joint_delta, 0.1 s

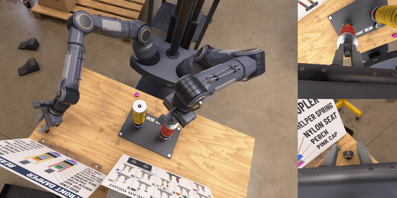R joints 24 51 32 72 -102 50 84, 715 -394 76, 61 -47 -64, -61 -80 1, 42. L joints 5 36 48 62 -43 103 3, 513 139 264, 0 0 -100, -51 -86 0, 15. Torso joints 374. Base. Camera 799 99 916, -45 -11 -89, -39 92 8

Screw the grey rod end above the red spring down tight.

R500503497503494498508500 L501501502500498500487492 B500500500
